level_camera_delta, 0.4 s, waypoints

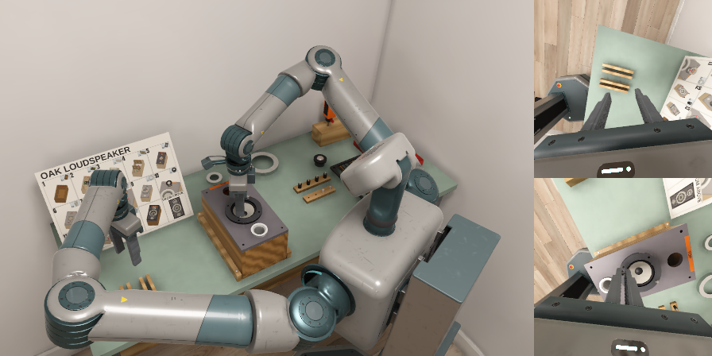R -59 996 940, 1 100 0, -1 0 100, 8. L -355 1003 779, 0 100 0, -80 0 60, 56. Base. Camera 1990, 1 68 74, 100 -2 0

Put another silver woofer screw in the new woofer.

R500507500500500501499 L501500501500500500500 B500500500
